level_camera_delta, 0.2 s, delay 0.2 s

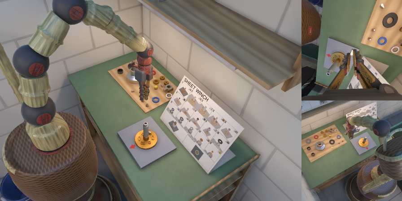R -42 925 915, -5 99 -15, 58 15 80, 8. Base. Camera 1104, 0 72 69, 100 0 0

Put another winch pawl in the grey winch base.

R533483402493544493492 B500500500
